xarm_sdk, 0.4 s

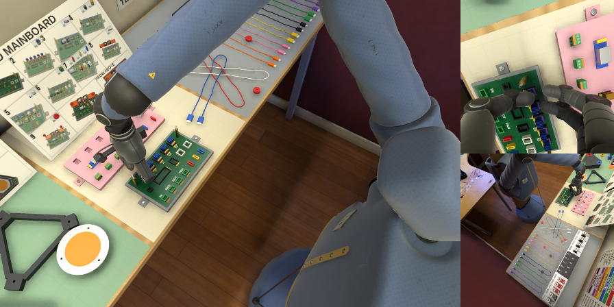R 679 103 775, -2 0 -100, 96 -29 -2, 11, tips 0 -16 157, 15 18 160, -15 17 160. Base. Camera 233 352 1618, 27 -44 -85, -83 -56 3
arm.set_servo_cartesian([679.0, 103.1, 774.7, -178.6, 0.2, 73.0])
arm.set_gripper_position(63)
arm.move_thumb(0.0, -16.4, 156.6)
arm.move_index(15.2, 17.6, 159.9)
arm.move_middle(-15.2, 17.1, 159.6)
base.move(0.0, 0.0, 0.0)

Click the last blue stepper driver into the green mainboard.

arm.set_servo_cartesian([681.7, 103.5, 798.7, -179.7, 0.4, 70.4])
arm.set_gripper_position(191)
arm.move_thumb(0.0, -38.4, 168.7)
arm.move_index(15.2, 20.6, 159.9)
arm.move_middle(-15.2, 20.1, 159.6)
base.move(0.0, 0.1, 0.0)
